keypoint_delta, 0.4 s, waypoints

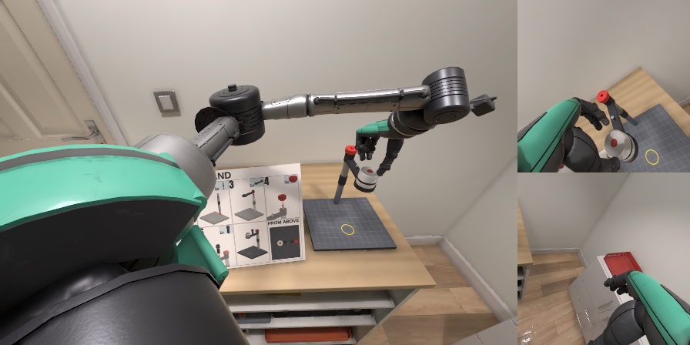R 470 203 -96, 0 100 0, 78 0 62, 96, tips 15 -12 123, 21 106 124, 4 106 125, -13 107 122, -28 104 102. L 280 295 408, -1 100 0, 9 0 -100, 50, tips 15 -13 124, 24 -77 126, 6 -78 125, -10 -43 56, -22 -42 51. Base. Head 52 36. Camera 591, -3 61 79, 100 4 0

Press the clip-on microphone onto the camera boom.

L478456524501500496498500505t500499500i500498500m500498500r500503507l501502506 B500500500
